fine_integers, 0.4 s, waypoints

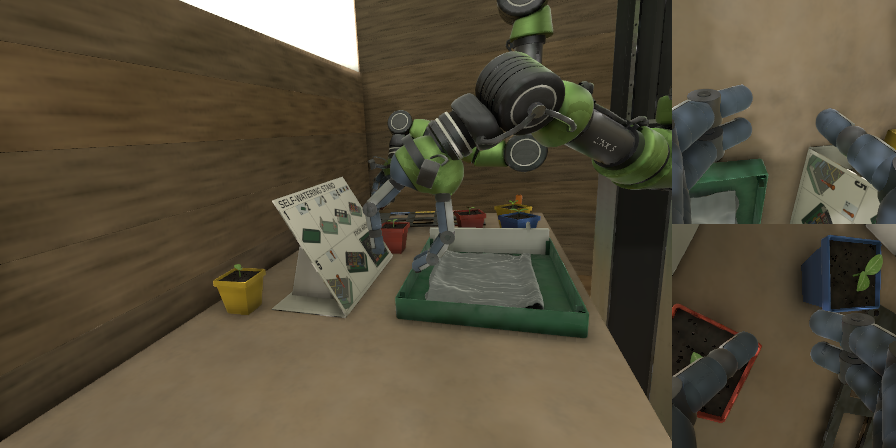R 421 -423 158, 34 -41 -85, 6 -89 46, 33, tips 0 -26 146, 12 24 146, -12 25 147. L 559 245 203, 33 -9 -94, 85 -41 34, 41, tips 0 29 145, 12 -28 147, -12 -28 147. Base. Camera 694 709 356, -11 -97 -22, -99 13 -9
42128,-42347,15799,26399,1855,4432,3310,0,-2567,14586,1152,2438,14620,-1151,2468,14692,55908,24458,20291,24184,15362,3423,4052,0,2947,14531,1151,-2820,14686,-1151,-2810,14655,0,0,0

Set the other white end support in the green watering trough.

46052,-47621,15872,29025,-4035,5616,3278,0,-2560,14590,1152,2448,14614,-1151,2458,14698,55916,24440,20287,24182,15362,3420,4062,0,2993,14536,1152,-2857,14658,-1152,-2855,14666,3,-1,0
